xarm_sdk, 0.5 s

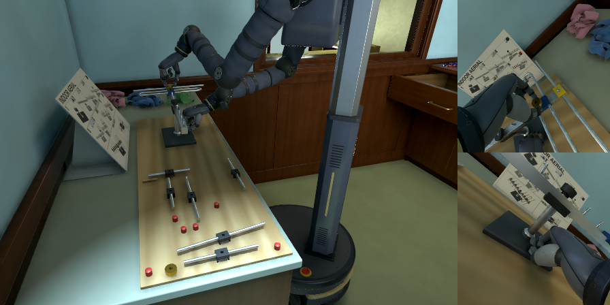R 474 165 790, 26 24 -93, 72 60 35, 0, tips 34 68 99, 20 42 63, 5 40 64, -10 37 58, -22 37 54. L 590 87 964, 0 0 -100, -82 -57 0, 9, tips 16 -30 124, 16 -63 126, 6 -45 62, -10 -43 56, -22 -42 51. Base. Camera -166 1140 1298, 37 -80 -46, -91 -42 -1
right.set_servo_cartesian([473.6, 164.8, 790.4, 159.2, -1.0, 130.5])
right.set_gripper_position(0)
right.move_thumb(34.2, 67.6, 98.5)
right.move_index(20.3, 42.4, 63.4)
right.move_middle(5.2, 40.1, 63.9)
right.move_ring(-9.8, 37.3, 58.4)
right.move_little(-22.1, 37.4, 54.5)
left.set_servo_cartesian([590.2, 87.2, 963.6, 180.0, 0.2, -55.1])
left.set_gripper_position(82)
left.move_thumb(16.5, -29.7, 124.1)
left.move_index(16.0, -62.7, 125.7)
left.move_middle(6.5, -45.1, 62.4)
left.move_ring(-10.4, -42.7, 55.9)
left.move_little(-21.9, -41.7, 51.2)
base.move(0.0, 0.0, 0.0)

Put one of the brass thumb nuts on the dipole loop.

right.set_servo_cartesian([473.1, 160.7, 775.2, 160.1, 0.0, 130.2])
right.move_thumb(32.9, 58.4, 105.6)
right.move_index(20.3, 41.7, 64.3)
right.move_middle(5.2, 39.9, 64.2)
right.move_little(-21.6, 37.3, 55.2)
left.set_servo_cartesian([592.0, 88.3, 954.3, 179.8, 0.2, -55.1])
left.set_gripper_position(0)
left.move_thumb(17.5, -43.8, 120.0)
left.move_index(18.1, -47.0, 120.5)
left.move_middle(6.5, -45.2, 62.3)
left.move_ring(-10.2, -42.6, 56.0)
left.move_little(-21.3, -41.2, 51.5)
base.move(-0.1, 0.1, 0.0)
